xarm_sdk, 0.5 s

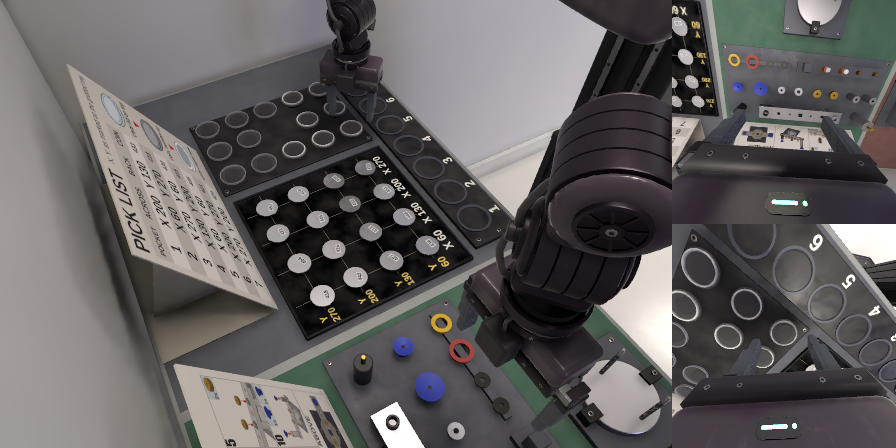R 256 -321 66, -1 0 -100, -70 71 0, 67. L 417 285 236, 0 0 -100, 0 100 0, 110. Base. Camera 658 396 742, -28 -55 -79, -88 47 -2
right.set_servo_cartesian([255.6, -320.9, 66.0, 179.8, -0.3, -135.2])
right.set_gripper_position(517)
left.set_servo_cartesian([417.3, 285.2, 236.5, -179.9, -0.1, -180.0])
left.set_gripper_position(850)
base.move(0.0, 0.0, 0.0)

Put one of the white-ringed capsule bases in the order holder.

right.set_servo_cartesian([255.2, -320.8, 56.7, 179.9, -0.1, -135.2])
right.set_gripper_position(468)
left.set_servo_cartesian([417.0, 285.3, 236.5, -179.9, -0.1, -180.0])
base.move(-0.1, -0.2, 0.0)
